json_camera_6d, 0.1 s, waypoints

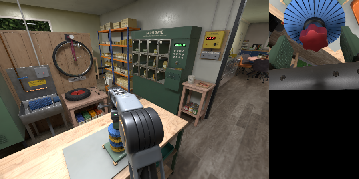R -104 193 671, 0 92 40, -8 -40 91, 83. Base. Camera 691, 0 -91 -40
{"arm": {"position": [-0.104, 0.193, 0.671], "rotation": [-0.997, 0.027, -0.072, -0.077, -0.399, 0.914], "gripper": 0.083}, "base": [0.000, 0.000, 0.000]}

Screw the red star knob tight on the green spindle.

{"arm": {"position": [-0.084, 0.156, 0.655], "rotation": [-0.997, 0.025, -0.070, -0.075, -0.400, 0.913], "gripper": 0.094}, "base": [0.000, 0.000, 0.000]}
